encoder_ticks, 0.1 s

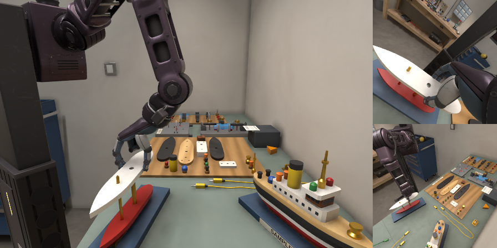R joints 29 116 -110 102 -38 53 6, -20 -457 139, -5 0 -100, -39 92 2, 44, tips 13 11 104, 20 68 105, 5 68 105, -9 36 47, -18 35 43. Torso joints 806. Base. Camera -312 -830 357, 77 58 -26, 60 -80 -1
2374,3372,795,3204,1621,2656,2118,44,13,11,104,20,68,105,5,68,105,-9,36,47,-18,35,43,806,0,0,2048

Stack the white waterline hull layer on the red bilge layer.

2380,3351,779,3189,1628,2645,2112,30,15,40,97,19,52,103,5,52,101,-9,36,47,-18,35,43,806,0,0,2048
